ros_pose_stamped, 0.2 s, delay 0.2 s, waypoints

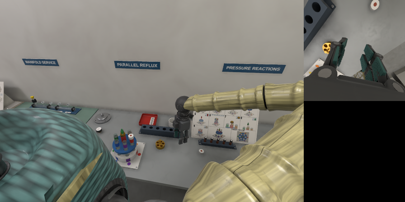R 624 -188 160, -1 0 -100, -79 -61 1, 48. Base. Camera 24 -238 789, 79 29 -54, 32 -95 -4
pose: {position: {x: 0.6237, y: -0.1885, z: 0.1597}, orientation: {x: 0.896, y: -0.443, z: -0.005, w: 0.001}}
gripper: {position: 0.0476}
base: {forward: 0.0000, left: 0.0000, turn_left: 0.000}

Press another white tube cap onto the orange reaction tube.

pose: {position: {x: 0.6595, y: -0.2725, z: 0.1115}, orientation: {x: 0.896, y: -0.444, z: -0.002, w: 0.001}}
base: {forward: 0.0007, left: 0.0000, turn_left: 0.000}
